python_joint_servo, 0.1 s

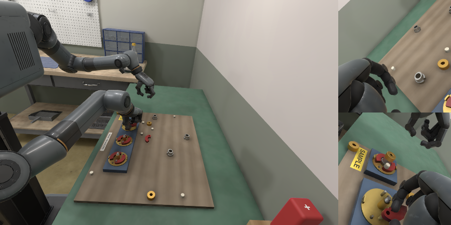R joints 35 23 -63 106 36 -58 8, 453 125 48, 1 4 -100, 38 93 4, 3, tips 17 31 107, 25 56 110, 6 45 63, -14 42 57. L joints -7 48 -1 123 45 -68 7, 500 334 107, 0 0 -100, -96 29 0, 12, tips 17 -26 107, 26 -66 109, 6 -44 74, -13 -41 66. Torso joints 744. Base. Camera 558 -513 512, 8 86 -51, 99 -4 10
right.servo_j([0.610, 0.401, -1.093, 1.845, 0.633, -1.016, 0.144])
right.gripper.move(0.003)
right.move_thumb(0.017, 0.031, 0.107)
right.move_index(0.025, 0.056, 0.110)
right.move_middle(0.006, 0.045, 0.063)
right.move_ring(-0.014, 0.042, 0.057)
left.servo_j([-0.127, 0.838, -0.025, 2.154, 0.788, -1.181, 0.127])
left.gripper.move(0.012)
left.move_thumb(0.017, -0.026, 0.107)
left.move_index(0.026, -0.066, 0.109)
left.move_middle(0.006, -0.044, 0.074)
left.move_ring(-0.013, -0.041, 0.066)
torso.move(0.744)
base.move(0.000, 0.000, 0.000)

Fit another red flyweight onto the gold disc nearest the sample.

right.servo_j([0.601, 0.399, -1.094, 1.838, 0.624, -1.004, 0.148])
right.gripper.move(0.000)
right.move_thumb(0.018, 0.035, 0.106)
right.move_index(0.025, 0.052, 0.107)
right.move_ring(-0.013, 0.041, 0.057)
left.servo_j([-0.127, 0.838, -0.025, 2.153, 0.788, -1.181, 0.127])
left.move_thumb(0.017, -0.026, 0.108)
left.move_ring(-0.013, -0.040, 0.066)
